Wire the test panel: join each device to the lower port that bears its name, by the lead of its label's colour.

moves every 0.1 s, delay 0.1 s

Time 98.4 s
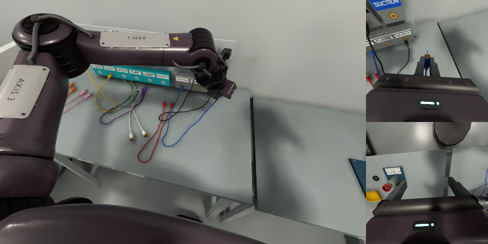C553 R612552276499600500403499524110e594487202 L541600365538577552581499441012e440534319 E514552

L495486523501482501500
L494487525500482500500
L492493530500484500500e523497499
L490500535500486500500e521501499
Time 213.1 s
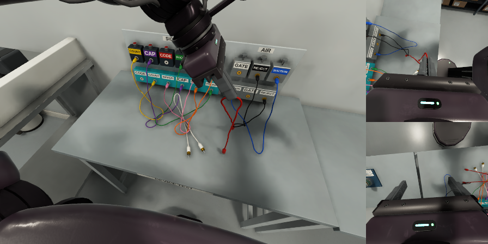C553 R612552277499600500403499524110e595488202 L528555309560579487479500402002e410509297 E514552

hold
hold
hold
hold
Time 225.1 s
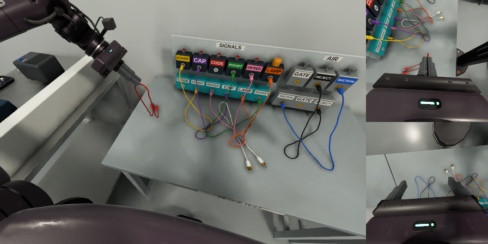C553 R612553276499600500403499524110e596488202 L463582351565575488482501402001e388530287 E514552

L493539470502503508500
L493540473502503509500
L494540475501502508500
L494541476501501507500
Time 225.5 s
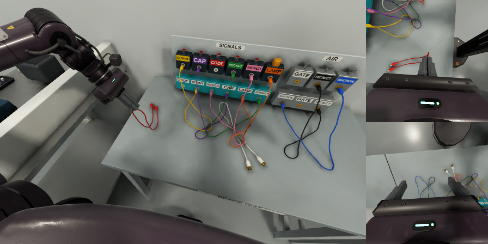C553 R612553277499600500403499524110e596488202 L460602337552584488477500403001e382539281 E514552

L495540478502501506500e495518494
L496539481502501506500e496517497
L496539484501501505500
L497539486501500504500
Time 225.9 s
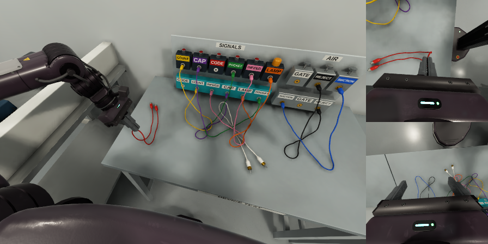C553 R612552277499600500403499524110e596488202 L458620328544589488475500403001e380545279 E514552

L497539486502500504500
L497538486502500504500
L497531489501500504500
L498522491501500503521e501506504
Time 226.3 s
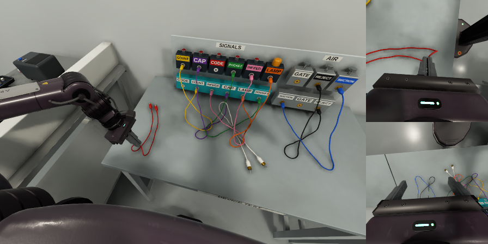C553 R612553277499600500403499524110e596488202 L456637322539592490475500403002e381548280 E514552

L499512495
hold
hold
hold
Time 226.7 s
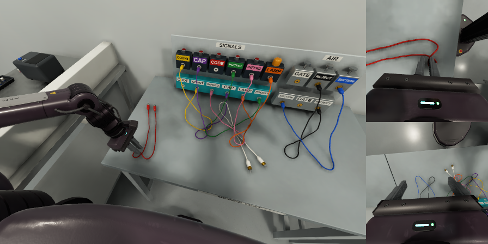C553 R612552277499600500403499524110e596488202 L456641321537592491475500403023e380549280 E514552

hold
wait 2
L500487498
L500474498
L500462499500498500500
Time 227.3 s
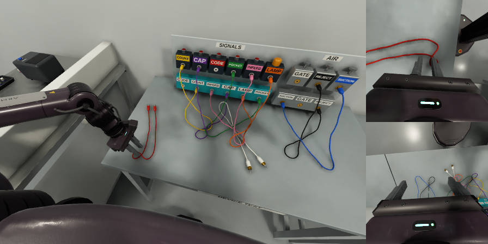C553 R612552277499600500403499524110e596488202 L456638320537592490475500403023e380549277 E514552

L500455500500496500500
L501463505501490499500
L503476510502485498500
L504485512502482497500
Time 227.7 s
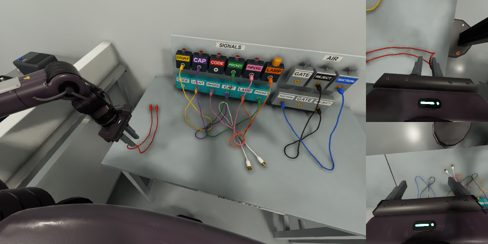C553 R612552277499600500403499524110e596488203 L456621323539592496486502401023e377549272 E514552

L504491513502482497500
L503495513502482497500
L504497512502482497500
L504499512503482498500
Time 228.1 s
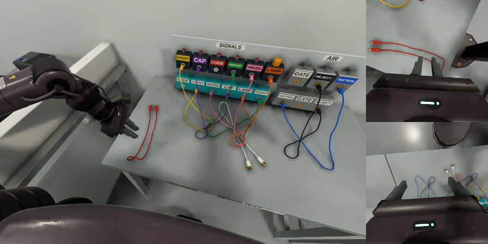C553 R612552277499600500403499524110e596488203 L458618329542590510514504401023e376550269 E514552

L504500513503482498500
L504499513502483497500
L503499513502483497500
L503500513503482498500
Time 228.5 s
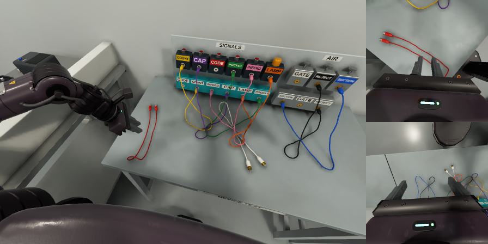C553 R612552277499600500403499524110e596488203 L459618334541588523537506407023e376551269 E514552

L504500512503482498500
L504499512503482497500
L504499513502482497500
L504500512502482498500
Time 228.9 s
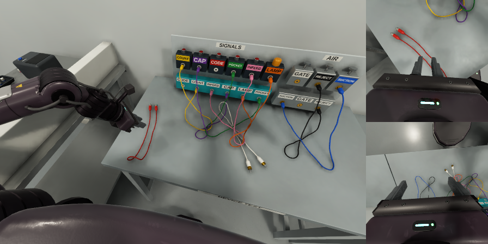C553 R612552277499600500403499524110e596488203 L461618341535585538565508424023e377550272 E514552

L504499513503482498500
L503499513503483498500e508493517
L503500512502483497500e509490519
L503499512502482497500e511490522
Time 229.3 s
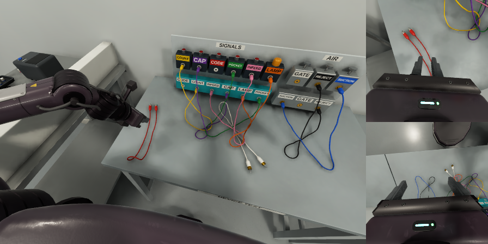C553 R612552277499600500403499524110e596488202 L463618347526583550583507445023e380547279 E514552

L503499512502482498500
L504500513503482498500
L504500513503482498500
L503500513502482497500
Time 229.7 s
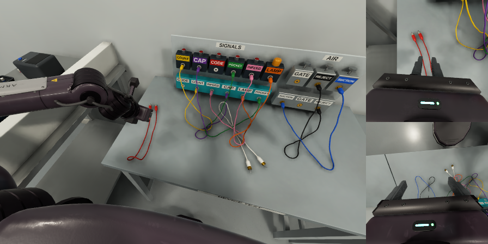C553 R612552277499600500403499524110e596488202 L464619353514580558595506470023e387543290 E514552

L503501514502482497500
L503504515502482498500
L503506517502482498500
L502512522502483498500
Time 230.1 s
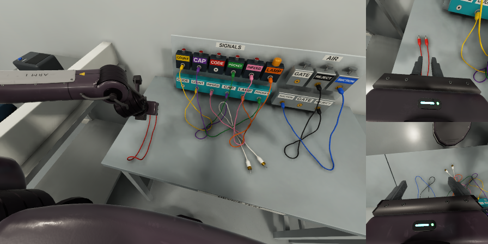C553 R612552277499600500403499524110e596488202 L465620359502578562600503494023e395541299 E514552

L501517525502486498500
L499519521501492499500
L497516515501497499500
L497509507
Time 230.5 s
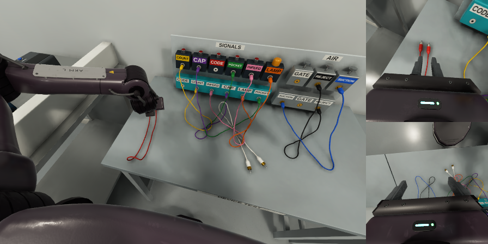C553 R612552276499600500403499524110e595488202 L466627369491577563599500514023e405543308 E514552

L498502501
hold
hold
L501506506e506499504
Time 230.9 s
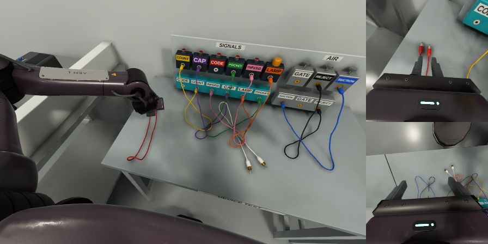C553 R612552276499600500403499524110e596488202 L465629372491577564599499514023e405544308 E514552

L501514513500501500500
L501519517500502501500
L501521518
L500518516500501500500
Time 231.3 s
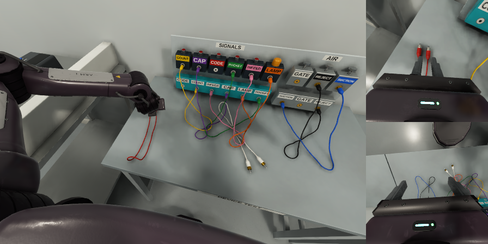C553 R612553276499600500403499523110e596488202 L466636378492577564599500513023e409547311 E514552

L500514512
L499511509
L499508507
L499504503
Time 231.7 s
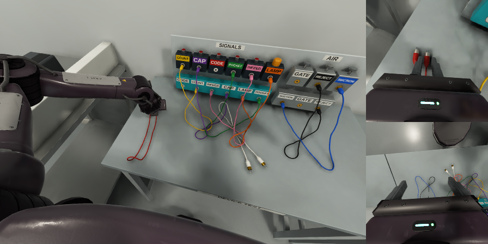C553 R612553276499600500403499524110e596488202 L466643383492577563599500512023e412549312 E514552

hold
L499500500501500500477
hold
hold
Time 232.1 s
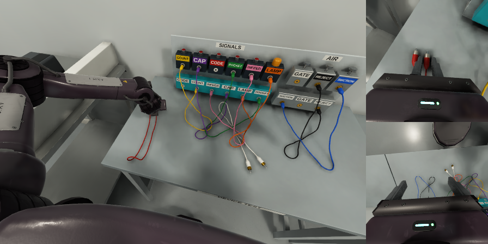C553 R612553276499600500403499524110e596488202 L466643384492576564599500512022e412549312 E514552

hold
hold
hold
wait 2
L500489496500501500500
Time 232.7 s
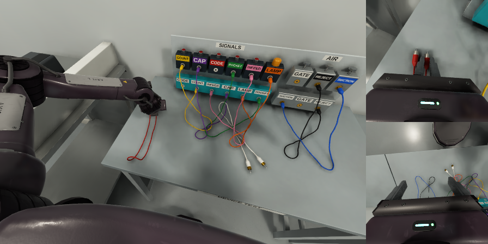C553 R612553276499600500403499524110e596488202 L466643384492576564599500512013e412549312 E514552

L501477492500502500500
L501464489500503500500
L501456486500503500500e488481491
L502452485500503500500e489479490
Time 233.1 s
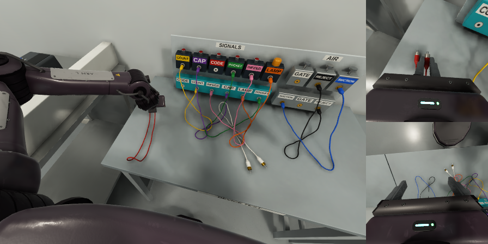C553 R612553276499600500403499524110e596488202 L466629380495576564600500508013e406543308 E514552

L504451487499504500500
L509453495499506500500
L517455503500509500500
L524462514500511500500
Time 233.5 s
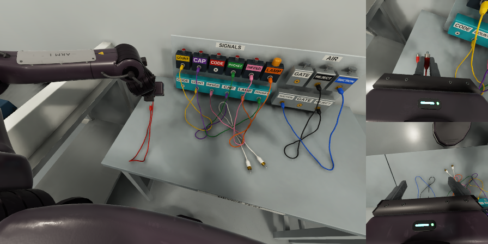C553 R612552276499600500403499524110e596488202 L471608378501577564600500498013e403536305 E514552

L530471524500513500500
L533479530500513500500e522490512
L532488534500512500500e527492514
L526502537501508500500
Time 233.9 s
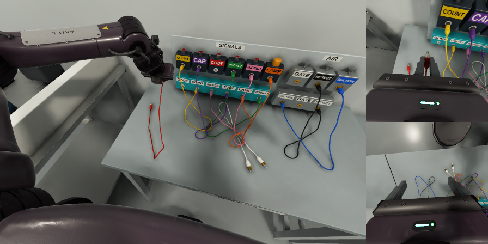C553 R612553276499600500403499523110e596488202 L484599391513577562598500479013e412532310 E514552

L518516538501504499500
L511530532
L505540523
L501547511501500500500
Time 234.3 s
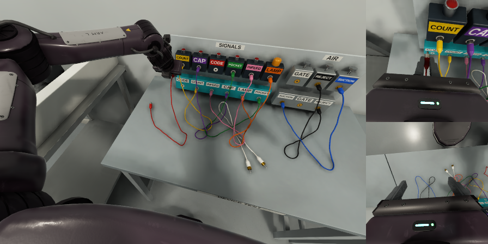C553 R612552276499600500403499524110e595488202 L491611405516577562597500476013e423538316 E514552

L500549503
L502544498
L505534498
L511520498
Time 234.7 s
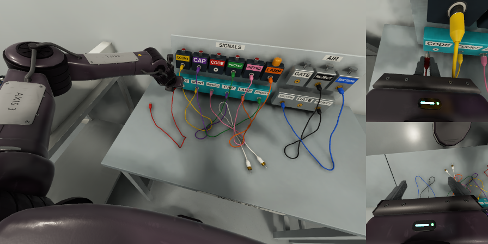C553 R612552276499600500403499524110e595488201 L492630406516577562597500476013e427547318 E514552

L513509498
L509503498
hold
hold
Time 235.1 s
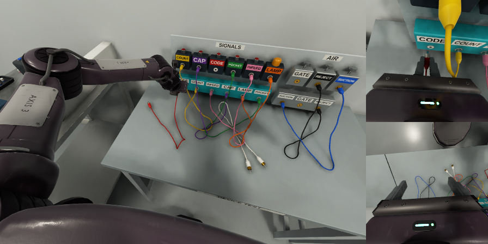C553 R612552276499600500403499524110e595488202 L496632406516576563597500476013e430549319 E514552

L499499499
L500499499
L503499500
L506499502
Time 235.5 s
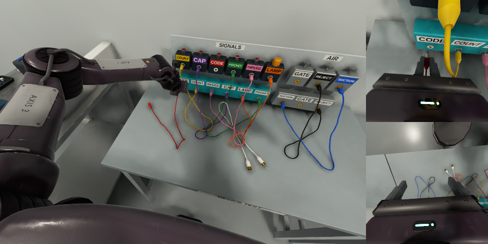C553 R612552276499600500403499524110e595488202 L497632406516576562597500476013e430549319 E514552

L505499503
L502499504
L501499505
L501499507
